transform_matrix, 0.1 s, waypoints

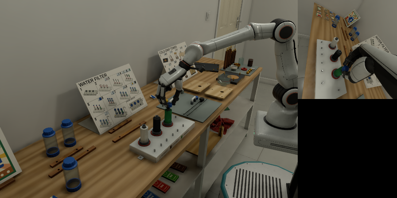R 629 301 949, 0 0 -100, 78 62 0, 21, tips 21 45 177, 33 87 178, 9 88 178, -15 61 80, -31 59 72. Base. Camera 296 1364 1517, 35 -83 -44, -92 -39 0
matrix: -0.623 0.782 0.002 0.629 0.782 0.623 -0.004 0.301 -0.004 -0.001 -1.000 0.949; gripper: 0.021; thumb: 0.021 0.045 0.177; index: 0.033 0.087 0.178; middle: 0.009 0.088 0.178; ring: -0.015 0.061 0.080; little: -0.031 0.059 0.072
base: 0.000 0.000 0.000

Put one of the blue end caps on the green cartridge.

matrix: -0.623 0.782 0.002 0.632 0.782 0.623 -0.004 0.302 -0.004 -0.001 -1.000 0.942; gripper: 0.007; thumb: 0.021 0.058 0.173; index: 0.033 0.080 0.176; middle: 0.009 0.081 0.176; ring: -0.014 0.060 0.079
